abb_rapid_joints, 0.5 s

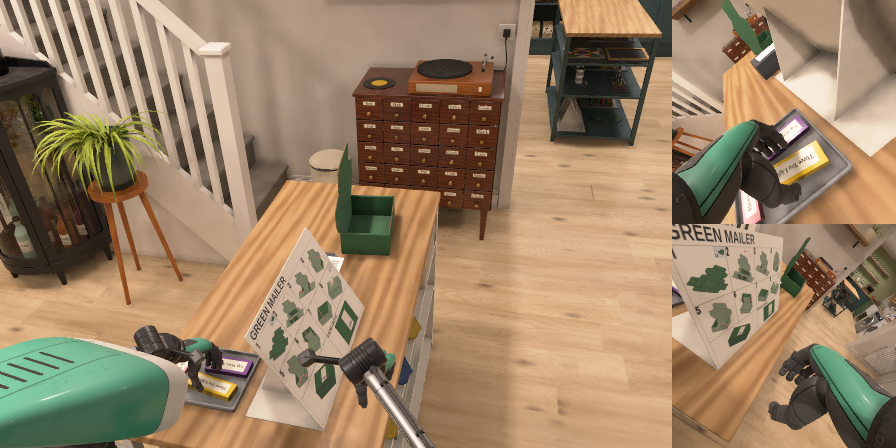R joints 44 87 -24 133 73 -72 42, 440 -278 999, -1 1 -100, 100 9 -1, 41, tips 15 19 124, 21 75 126, 4 74 125, -13 76 122, -27 77 110. L joints 39 40 -36 117 34 -80 40, 514 133 859, -2 -9 -100, -99 14 1, 55, tips 15 -12 124, 21 -82 125, 4 -82 125, -12 -83 121, -27 -84 109. Torso joints 222. Base. Camera -279 -476 1884, 80 26 -55, 27 -96 -6
T_ROB_R: MoveAbsJ [44.3,86.7,-23.7,133.3,72.6,-72.4,42.2], vmax, fine, tool0;
T_ROB_R: g_MoveTo 40.7;
T_ROB_R: Set_thumb [15.2,18.9,124.1];
T_ROB_R: Set_index [20.7,74.9,125.7];
T_ROB_R: Set_middle [4.1,74.4,125.3];
T_ROB_R: Set_ring [-13.0,75.5,121.9];
T_ROB_R: Set_little [-27.1,77.4,109.6];
T_ROB_L: MoveAbsJ [38.6,40.2,-35.9,117.2,33.8,-80.1,39.7], vmax, fine, tool0;
T_ROB_L: g_MoveTo 54.9;
T_ROB_L: Set_thumb [15.1,-11.9,124.3];
T_ROB_L: Set_index [20.9,-81.7,125.3];
T_ROB_L: Set_middle [4.0,-82.1,125.1];
T_ROB_L: Set_ring [-12.1,-82.6,121.2];
T_ROB_L: Set_little [-27.1,-84.3,109.3];
Set_torso [222.2];
Set_base [0.0,0.0,0.0];

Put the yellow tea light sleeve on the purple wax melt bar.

T_ROB_R: g_MoveTo 40.6;
T_ROB_R: Set_thumb [15.4,19.0,123.8];
T_ROB_R: Set_index [20.7,74.7,125.7];
T_ROB_R: Set_middle [4.1,74.0,125.5];
T_ROB_R: Set_ring [-13.0,75.4,121.9];
T_ROB_R: Set_little [-27.1,77.3,109.6];
T_ROB_L: MoveAbsJ [36.0,40.1,-37.1,114.9,31.8,-75.6,38.7], vmax, fine, tool0;
T_ROB_L: g_MoveTo 52.9;
T_ROB_L: Set_thumb [15.1,-13.2,124.4];
T_ROB_L: Set_index [20.9,-80.5,125.3];
T_ROB_L: Set_middle [4.0,-81.0,125.1];
T_ROB_L: Set_ring [-12.1,-82.5,121.2];
T_ROB_L: Set_little [-27.1,-83.3,109.3];
Set_base [0.0,0.1,0.0];
